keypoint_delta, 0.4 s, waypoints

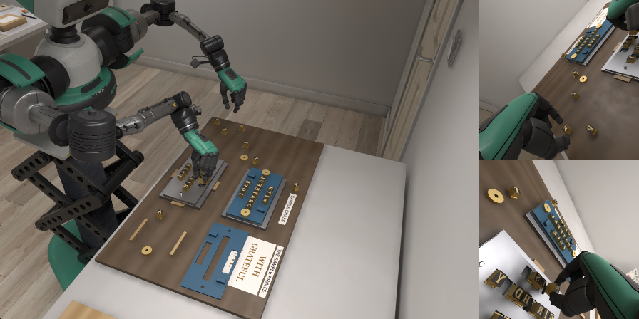R -88 762 852, -16 91 -38, 92 0 -38, 3, tips 15 34 124, 16 59 125, 7 45 62, -10 43 56, -22 41 51. L -7 722 1171, 0 100 0, -76 0 65, 11, tips 15 -29 125, 15 -65 126, 7 -43 74, -10 -41 66, -21 -39 60. Base. Camera 832, 2 63 77, 100 -3 0

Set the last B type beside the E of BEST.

R500511501505500497497500501t501511497i502490497m500500500r500500500l500500501 L500500500t500500500i500500500m500500500r500500500l500500500 B500500500
